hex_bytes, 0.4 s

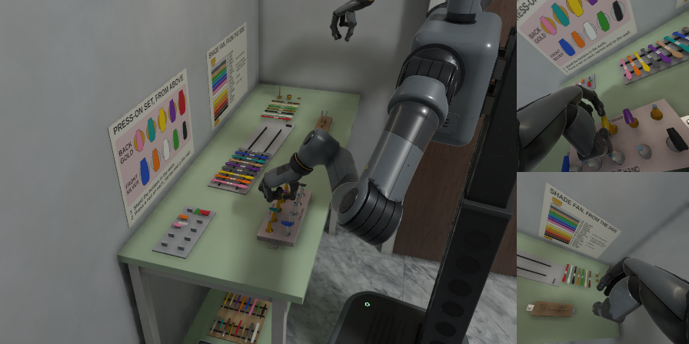R 294 438 1565, 1 100 0, -75 0 66, 22, tips 17 28 124, 25 66 125, 6 66 124, -13 40 66. L 53 733 999, 3 100 7, 100 -3 -7, 11, tips 17 -27 107, 26 -64 109, 6 -44 71, -13 -40 64. Base. Camera 790, 0 54 84, 100 0 0

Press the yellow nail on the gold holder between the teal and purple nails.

800800800800800800C5B8008008008008008008008008008008008007FE7FD81D800800800E7B800800800800800800800800800800800800800800800
